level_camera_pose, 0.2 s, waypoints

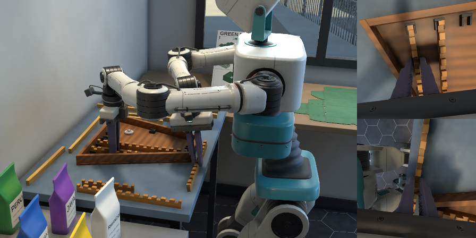R 80 747 1424, 17 99 -4, -96 17 21, 9. L -195 740 1480, 0 100 0, 21 0 98, 16. Base. Camera 1617, 1 39 92, 100 -2 0
R520687606517599496404517521009 L451685620500600500521500598016 B500500500

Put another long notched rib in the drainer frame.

R520687606517599496404517521000 L451683620
